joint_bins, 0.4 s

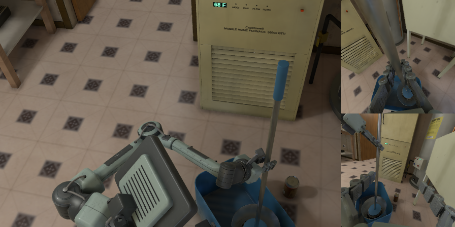R joints -25 25 70 117 115 -76 128, 370 -482 683, 89 44 -7, 44 -90 -2, 116. L joints 86 -12 -75 97 -149 96 75, 520 -270 741, 77 -31 -56, -37 -93 0, 17. Torso joints 48. Camera -236 -427 1898, 53 37 -76, 49 -87 -9

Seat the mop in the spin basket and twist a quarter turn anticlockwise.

129 128 128 128 128 128 129 255 133 127 125 126 131 130 134 0 127
